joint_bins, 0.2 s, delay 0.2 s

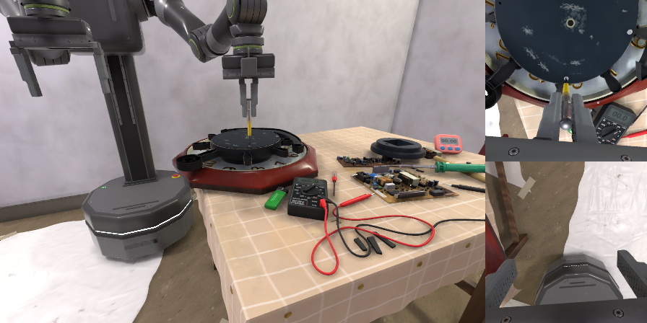R joints 55 -18 62 -6 -115 24, 599 25 782, 0 0 -100, 0 -100 0, 110. L joints 50 25 48 21 -100 -22, 658 385 716, -1 0 -100, 29 96 0, 10. Torso joints 576. Camera 1150 207 795, -89 28 -36, 32 95 -3

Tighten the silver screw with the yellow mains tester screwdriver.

128 128 128 128 128 128 255 128 128 128 128 128 127 3 128
